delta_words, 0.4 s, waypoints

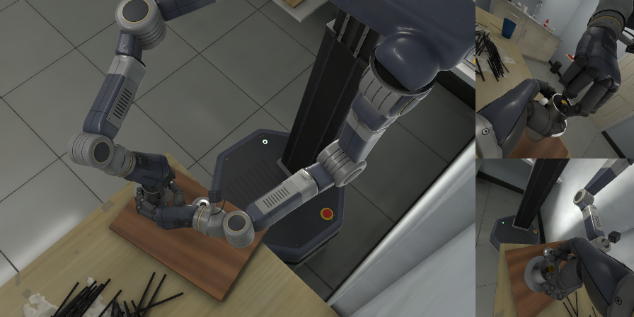R -98 1196 546, 0 100 0, 98 0 18, 21, tips 15 29 124, 24 65 125, 6 64 125, -10 40 66, -21 39 60. L -96 1233 540, -48 31 82, 86 0 50, 50, tips 15 -14 124, 24 -79 125, 6 -79 125, -10 -43 56, -22 -42 51. Base. Camera 1363, 8 89 45, 100 -9 0

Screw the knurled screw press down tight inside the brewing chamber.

R left 3 down 6 tipaway 0 close 7t500504500i500497500m500496500r500500500l500500500 L left 1 away 1 tipaway 0 close 15t501479496i499511499m500510498r500500500l500500500 B500500500
